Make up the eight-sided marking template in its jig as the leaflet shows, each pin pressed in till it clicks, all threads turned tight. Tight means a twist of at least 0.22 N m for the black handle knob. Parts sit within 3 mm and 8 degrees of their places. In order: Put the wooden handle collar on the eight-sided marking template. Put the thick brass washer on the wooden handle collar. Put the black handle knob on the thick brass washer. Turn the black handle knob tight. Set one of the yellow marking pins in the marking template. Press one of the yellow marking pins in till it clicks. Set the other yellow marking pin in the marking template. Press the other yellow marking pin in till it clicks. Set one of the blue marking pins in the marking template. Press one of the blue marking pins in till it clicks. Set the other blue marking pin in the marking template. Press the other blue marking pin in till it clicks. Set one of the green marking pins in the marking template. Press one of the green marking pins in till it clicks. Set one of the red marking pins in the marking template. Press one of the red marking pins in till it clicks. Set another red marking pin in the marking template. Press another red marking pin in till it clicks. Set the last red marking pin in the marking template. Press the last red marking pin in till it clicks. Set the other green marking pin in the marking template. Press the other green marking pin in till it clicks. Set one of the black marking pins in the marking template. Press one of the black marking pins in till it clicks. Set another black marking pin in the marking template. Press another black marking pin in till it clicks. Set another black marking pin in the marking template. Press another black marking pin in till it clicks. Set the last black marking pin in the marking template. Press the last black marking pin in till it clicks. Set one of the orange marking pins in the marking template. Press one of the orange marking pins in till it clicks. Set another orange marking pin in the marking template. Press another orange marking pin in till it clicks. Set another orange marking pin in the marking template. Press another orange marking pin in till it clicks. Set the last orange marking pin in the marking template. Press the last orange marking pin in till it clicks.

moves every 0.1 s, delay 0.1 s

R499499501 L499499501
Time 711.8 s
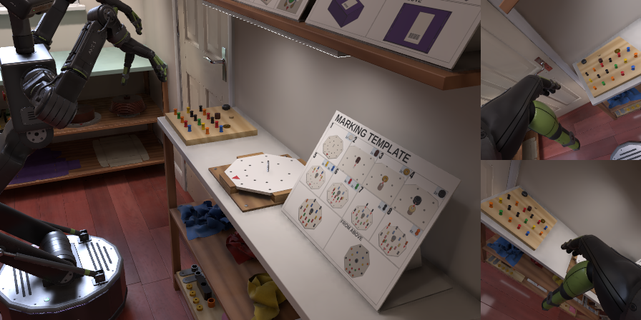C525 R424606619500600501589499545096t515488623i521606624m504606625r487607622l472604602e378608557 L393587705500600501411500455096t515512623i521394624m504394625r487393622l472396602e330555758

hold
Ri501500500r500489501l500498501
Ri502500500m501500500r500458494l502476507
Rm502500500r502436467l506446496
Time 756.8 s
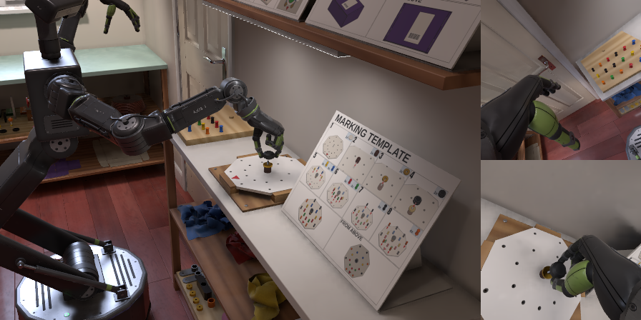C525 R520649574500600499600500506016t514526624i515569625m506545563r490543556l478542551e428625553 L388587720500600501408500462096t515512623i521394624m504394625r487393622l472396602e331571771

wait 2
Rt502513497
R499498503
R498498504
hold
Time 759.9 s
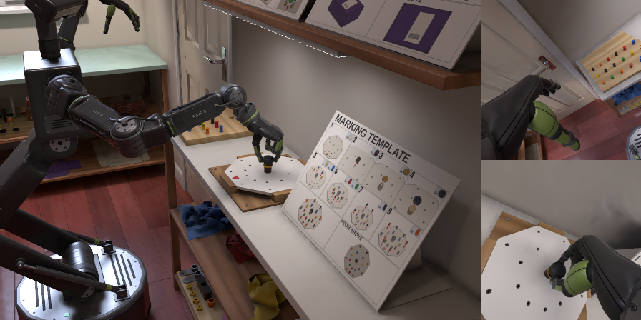C525 R520653575500600500600500506016t515525624i515568625m506545563r490543556l478542551e427627552 L388587720500600501408500462096t515512623i521394624m504394625r487393622l472396602e331571771

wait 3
Rt501511498i502489498
Rt500502499i500498499m500500502r500500501l500500501
Rt500495500i500505500r500499502l500499502
Rt496496500i503504500m500500503r500499503
Rt489499500i510501500m500500503l501499502
R499498501t484504500i516496500r500500502
Rt483508500i516492500m500500502r500500502l501500502
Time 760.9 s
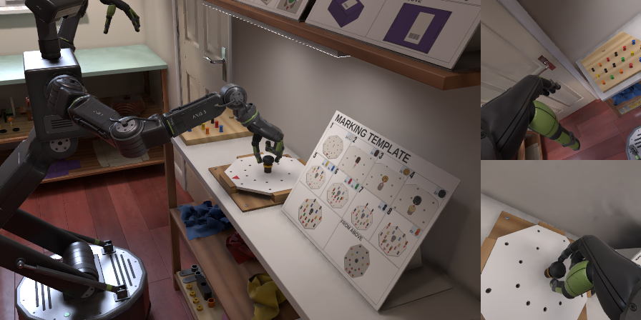C525 R520653575500600500600500506022t512522624i518572625m506545566r490542559l478541553e427627552 L388587719500600501408500462096t515512623i521394624m504394625r487393622l472396602e331571771

Rt490509500i509492500
Rt500511500i500490499m500500501
Rt508512499i494488497m500500501r500500501
Rt510512499i493488497
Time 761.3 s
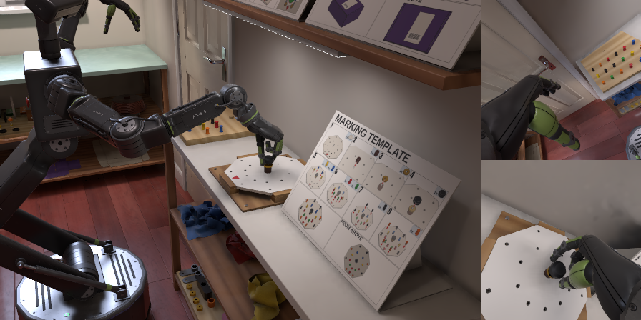C525 R520653575500600500600500506008t496531625i533563625m506545568r490542561l479541555e427627552 L388587719500600501408500462096t515512623i521394624m504394625r487393622l472396602e331571771

Rt510506500i494492498m500500501
Rt510505500i494492498l500500501
Rt511505499i493493497
Rt512506498i493493497
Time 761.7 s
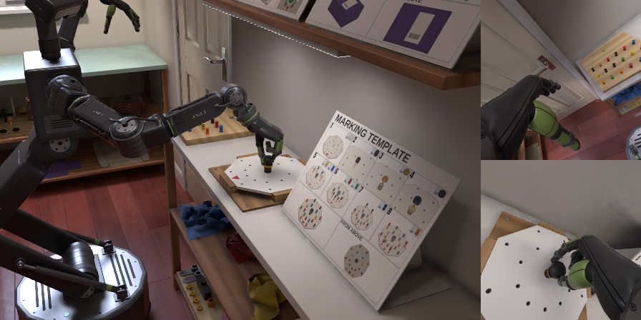C525 R520653575500600500600500506007t500532625i530563626m506545569r490542561l479541555e427627552 L388587719500600501408500462096t515512623i521394624m504394625r487393622l472396602e331571771

Rt512507498i492493497r500500501
Rt513508498i492492497m500500501
Rt512510497i492491497
Rt511511497i494490497
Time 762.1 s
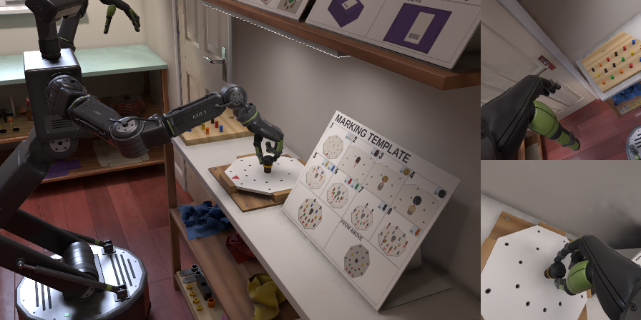C525 R520653575500600500600500506014t507527625i522566626m506545569r490542562l478541556e427627552 L388587719500600501408500462096t515512623i521394624m504394625r487393622l472396602e331571771

Rt509512497
Rt504499500i498503500
Rt502496500i499505500
Rt499496500i501505500
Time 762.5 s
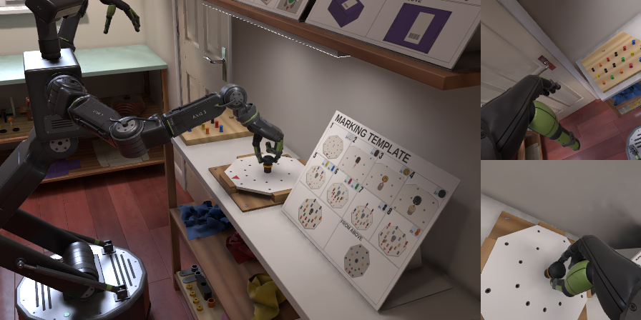C525 R520653575500600500600500506017t514524625i515568625m506545570r490542562l478541556e427627552 L388587719500600501408500462096t515512623i521394624m504394625r487393622l472396602e331571771

Rt493498500i507502500
Rt486503500i514498500
Rt483508500i517493500
Rt487510499i512491499
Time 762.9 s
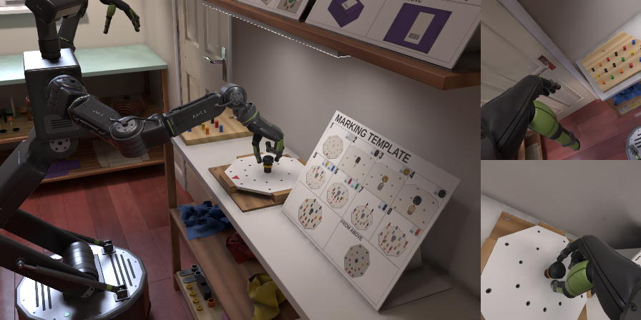C525 R520653575500600500600500506022t508521625i522572626m506545570r490542562l478541556e427627552 L388587719500600501408500462096t515512623i521394624m504394625r487393622l472396602e331571771

Rt496510499i504491499
Rt505511499i496489498
Rt509512499i493488498
Rt510507500i494491498
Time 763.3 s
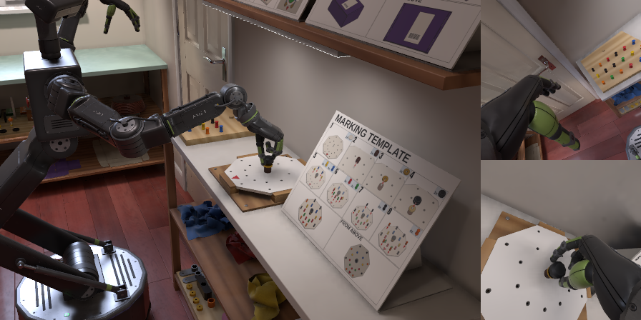C525 R520653575500600500600500506006t498532624i533562625m506545570r490542562l478541556e427627552 L388587719500600501408500462096t515512623i521394624m504394625r487393622l472396602e331571771

Rt510506500i494492498
Rt511505499i493492497
Rt511506499i492493497
Rt512507498i492492497
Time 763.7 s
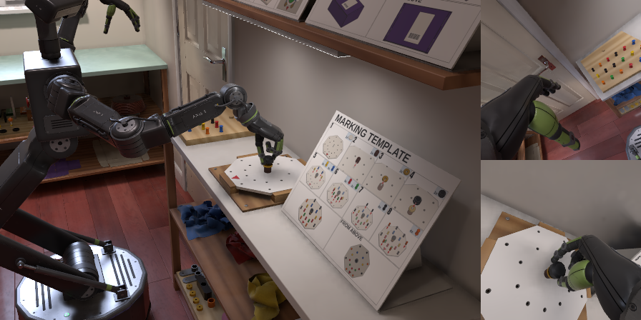C525 R520653575500600501600500506008t501531625i530563626m506545570r490542562l478541556e427627552 L388587719500600501408500462096t515512623i521394624m504394625r487393622l472396602e331571771

Rt512508498i492492497
Rt512509497i492491497
Rt511510497i493490497
Rt509512497
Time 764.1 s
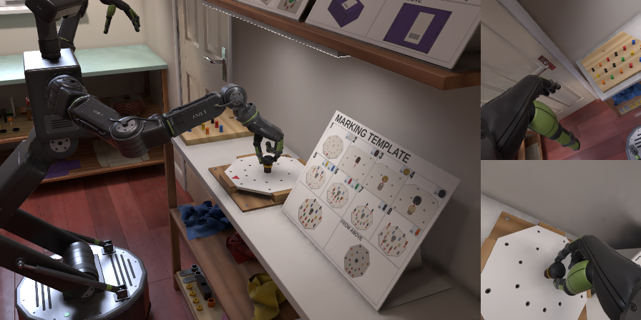C525 R520653575500600500600500506014t509526625i521567626m506545570r490542562l478541556e427627552 L388587719500600501408500462096t515512623i521394624m504394625r487393622l472396602e331571771

Rt504499500i497501500
Rt502497500i499504500
Rt501496500i500505500
Rt496497500i504503500
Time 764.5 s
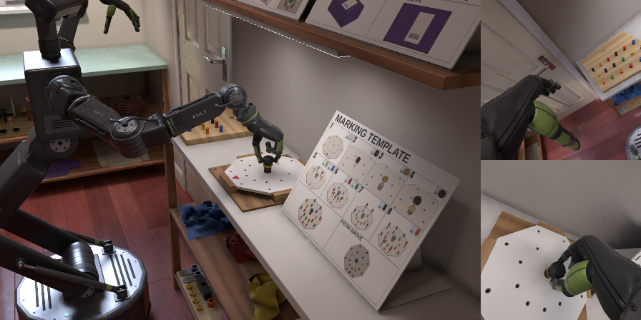C525 R520653575500600500600500506018t514524625i515570626m506545570r490542562l478541556e427627552 L388587719500600501408500462096t515512623i521394624m504394625r487393622l472396602e331571771

Rt489501500i511500500
Rt483506500i516495500
Rt484509499i515492499
Rt492509499i507491499
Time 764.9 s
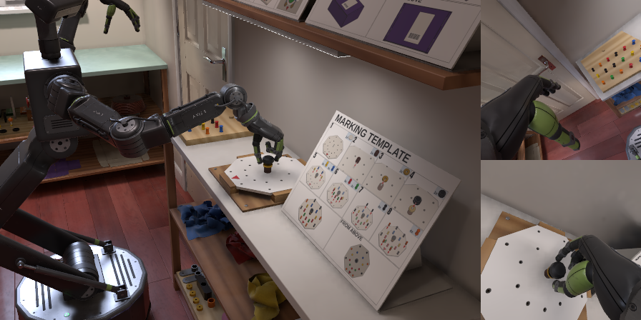C525 R520653575500600500600500506020t505523625i526571626m506545570r490542562l478541556e427627552 L388587719500600501408500462096t515512623i521394624m504394625r487393622l472396602e331571771

Rt502510500i499490499
Rt508512500i493488498
Rt510508500
Rt510507500i494492498
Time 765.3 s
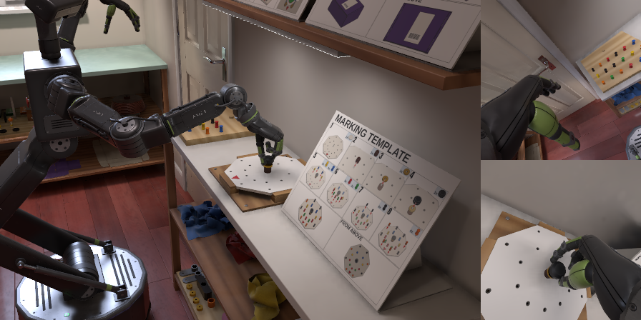C525 R520653575500600500600500506005t498532625i532561625m506545570r490542562l478541556e427627552 L388587719500600501408500462096t515512623i521394624m504394625r487393622l472396602e331571771

Rt510506499
Rt511506499i493493497
Rt512506498i493493496
Rt513507498i492493497
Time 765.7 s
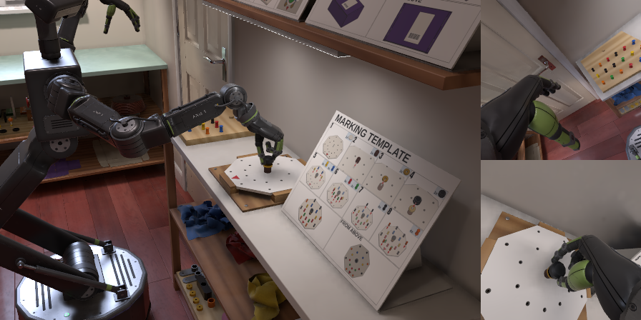C525 R520653575500600500600500506008t501531625i529563626m506545570r490542562l478541556e427627552 L388587719500600501408500462096t515512623i521394624m504394625r487393622l472396602e331571771

Rt513508497i492492497
Rt512510497i492491497
Rt511511497i494490497
Rt505500500i495501500
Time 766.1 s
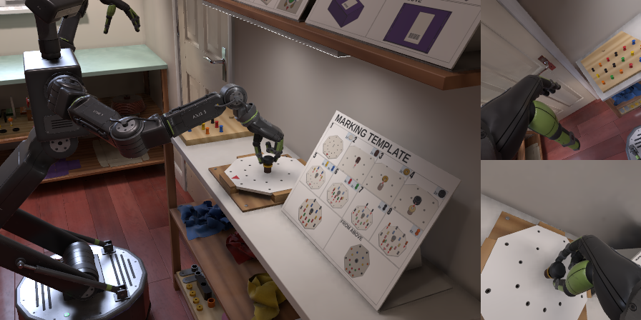C525 R520653575500600500600500506015t510525624i519567625m506545570r490542562l478541556e427627552 L388587719500600501408500462096t515512623i521394624m504394625r487393622l472396602e331571771

Rt503498500i498503500
Rt502496500i499505500
Rt499497500i502504500
Rt492500500i509501500
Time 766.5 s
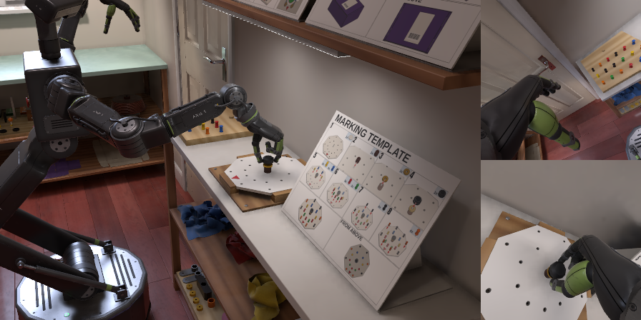C525 R520653575500600500600500506020t515523625i515570625m506545570r490542562l478541556e427627552 L388587719500600501408500462096t515512623i521394624m504394625r487393622l472396602e331571771

Rt485504500i515496500
Rt483508500i516492500
Rt488509500i510492500
Rt498510499i502491499
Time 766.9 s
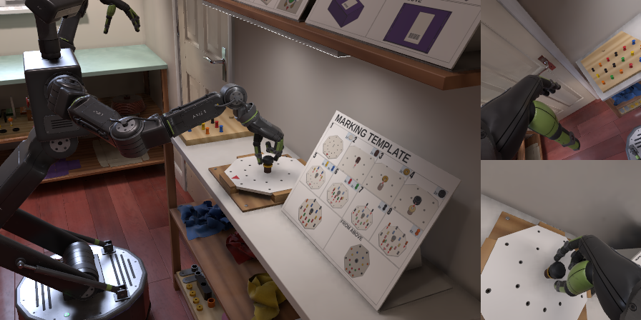C525 R520653575500600500600500506017t501524625i529569626m506545570r490542562l478541556e427627552 L388587719500600501408500462096t515512623i521394624m504394625r487393622l472396602e331571771

Rt506512499i495489498
Rt509512499i493488497
Rt510507500i494491498
Rt510506500
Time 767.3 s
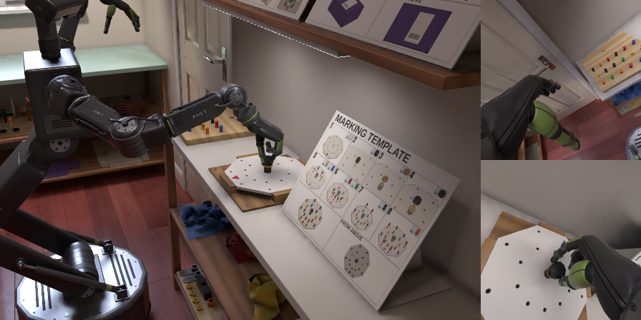C525 R520653575500600500600500506005t498533624i531562625m506545570r490542562l478541556e427627552 L388587719500600501408500462096t515512623i521394624m504394625r487393622l472396602e331571771

Rt512506499i494492497
Rt512506499i493492497
Rt512506498i491492496
Rt513507498i491492497
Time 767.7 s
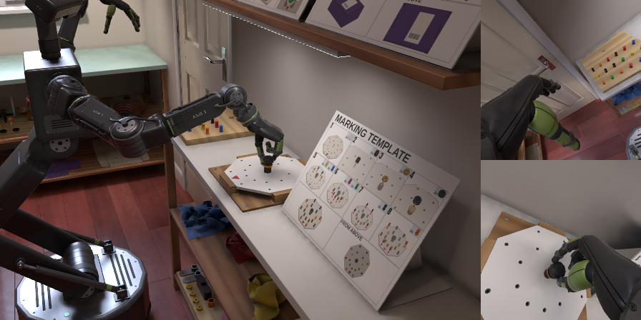C525 R521653575500600500600500506009t502530624i528564626m506545570r490542562l478541556e427627552 L388587719500600501408500462096t515512623i521394624m504394625r487393622l472396602e331571771

Rt513509497i492491496
Rt512511497i494490497
hold
Rt504499500i497502500
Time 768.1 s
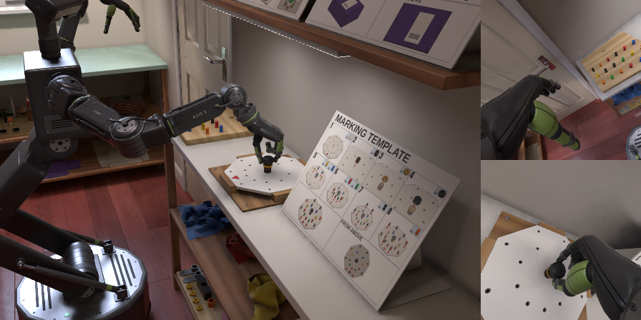C525 R520653575500600500600500506015t511526625i518568625m506545570r490542562l478541556e427627552 L388587719500600501408500462096t515512623i521394624m504394625r487393622l472396602e331571771

Rt502496500i499504500
Rt500495500i500505500
Rt495497500i506502500
Rt487501500i512498500
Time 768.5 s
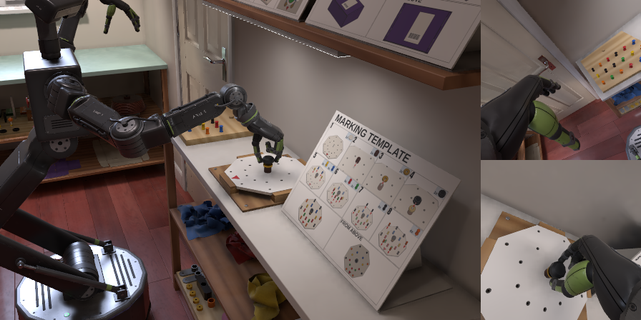C525 R520653575500600500600500506020t515523625i515572625m506545570r490542562l478541556e427627552 L388587720500600501408500462096t515512623i521394624m504394625r487393622l472396602e331571771

R499499500t483507500i516493500
Rt485509500i514492500
Rt494510499i506491499
Rt504511499i498490498
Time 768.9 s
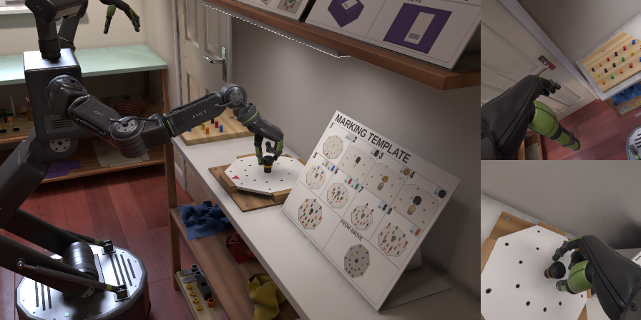C525 R520653575500600500600500506015t498526625i532567626m506545570r490542562l478541556e427627552 L388587719500600501408500462096t515512623i521394624m504394625r487393622l472396602e331571771

Rt509512499i493488497
Rt510507500i493491498
Rt510506500i494492498
Rt510505500i493493498
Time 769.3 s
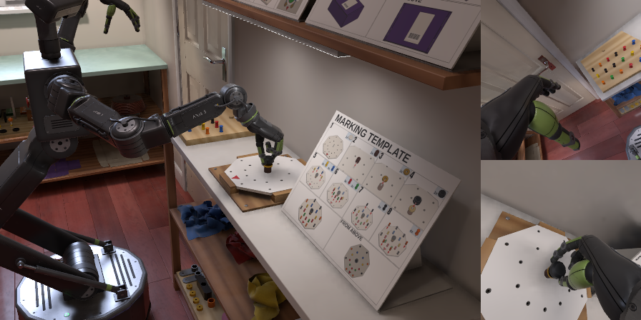C525 R520653575500600500600500506005t499533624i531561625m506545570r490542562l478541556e427627552 L388587719500600501408500462096t515512623i521394624m504394625r487393622l472396602e331571771

Rt511506499i493493497
Rt512506498i492493497
Rt512508498i492492497
Rt513509497i493491497
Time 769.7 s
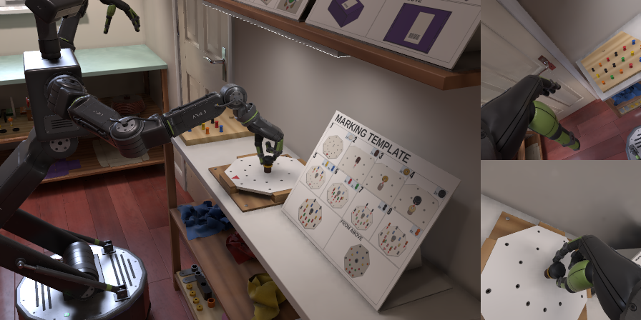C525 R520653575500600500600500506011t503529625i526565626m506545570r490542562l478541556e427627552 L388587719500600501408500462096t515512623i521394624m504394625r487393622l472396602e331571771

Rt512510497i494491497
Rt511512497i495490497
Rt505500500i495501500
Rt503498500i498504500
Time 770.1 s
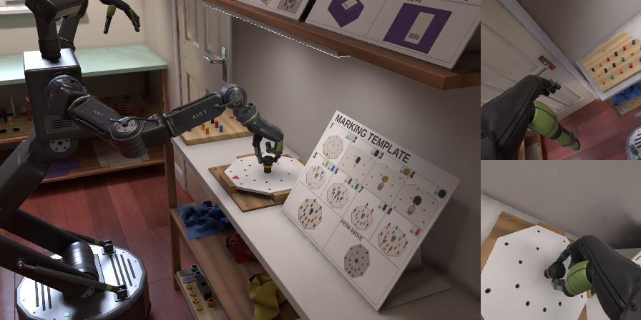C525 R520653575500600500600500506016t513525625i517568625m506545570r490542562l478541556e427627552 L388587719500600501408500462096t515512623i521394624m504394625r487393622l472396602e331571771

Rt501496500i499505500
Rt497497500i503503500
Rt490500500i510500500
Rt484505500i516495500
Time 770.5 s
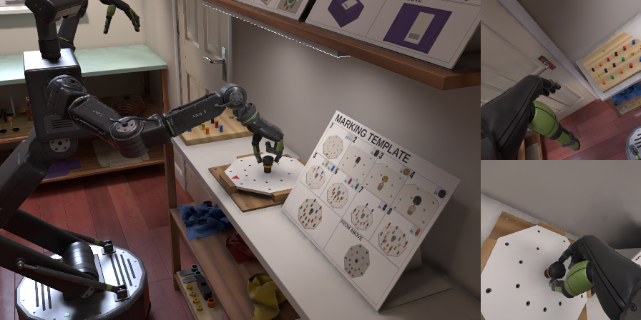C525 R520653575500600500600500506022t514521625i515572625m506545570r490542562l478541556e427627552 L388587719500600501408500462096t515512623i521394624m504394625r487393622l472396602e331571771

Rt484509500i516492500
Rt491510499i509492499
Rt500511500i500491499
Rt507512500i494489498
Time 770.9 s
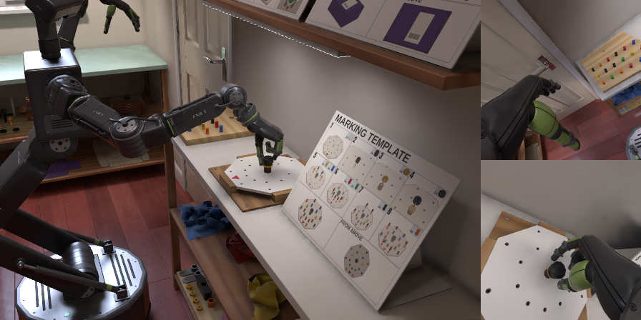C525 R520653575500600500600500506012t497528625i533565626m506545570r490542562l478541556e427627552 L388587719500600501408500462096t515512623i521394624m504394625r487393622l472396602e331571771

Rt509511499i493488497
Rt510507500i494491498
Rt511506499i494492497
Rt511505499i493493497
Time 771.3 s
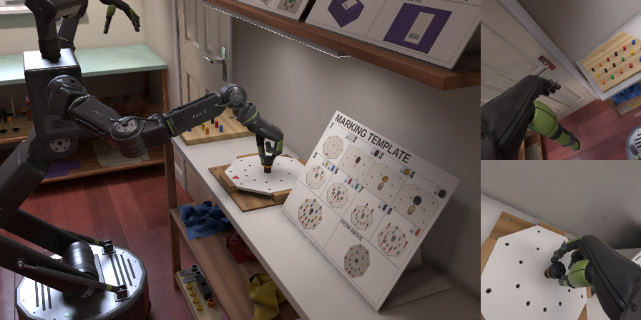C525 R520653575500600500600500506005t498533624i531562625m506545570r490542562l478541556e427627552 L388587719500600501408500462096t515512623i521394624m504394625r487393622l472396602e331571771

Rt512506498i493493497
Rt512507498i492492497
Rt513508498i492492497
Rt512509497i492491497
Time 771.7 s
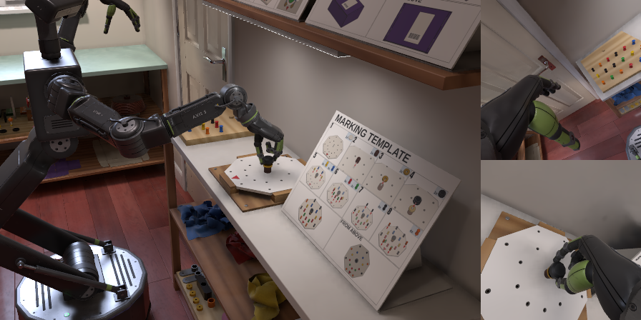C525 R521653575500600500600500506012t505528624i525566626m506545570r490542562l478541556e427627552 L388587719500600501408500462096t515512623i521394624m504394625r487393622l472396602e331571771

Rt511511497i494490497
Rt509512497
Rt503498500i498502500
Rt501496500i499505500
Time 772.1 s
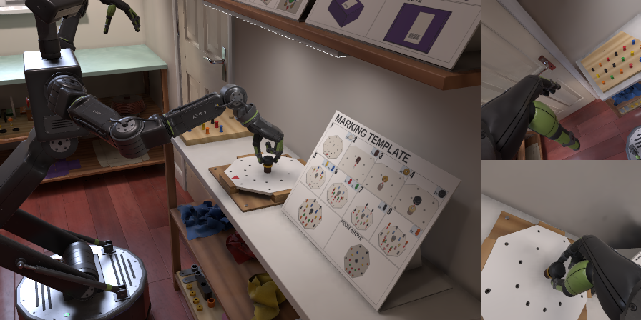C525 R520653575500600500600500506016t514525625i515568625m506545570r490542562l478541556e427627552 L388587719500600501408500462096t515512623i521394624m504394625r487393622l472396602e331571771

Rt499496500i501505500
Rt493498500i507502500
R499499500t486502500i513498500
Rt483507500i517493500
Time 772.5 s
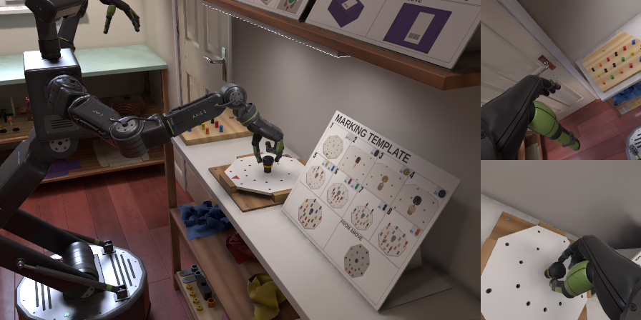C525 R520653576500600500600500506022t513522625i517572625m506545570r490542562l478541556e427627552 L388587720500600501408500462096t515512623i521394624m504394625r487393622l472396602e331571771

Rt487509500i512491500
Rt496510499i504491499
Rt505512499i496489498
Rt509512499i493488497
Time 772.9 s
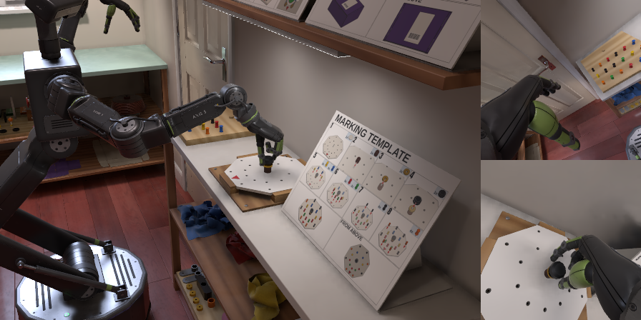C525 R520653575500600500600500506010t496529625i533564625m506545570r490542562l478541556e427627552 L388587719500600501408500462096t515512623i521394624m504394625r487393622l472396602e331571771

Rt510507500i494491498
Rt510506500i494492498
Rt511506499i494493497
Rt512506499i493493497
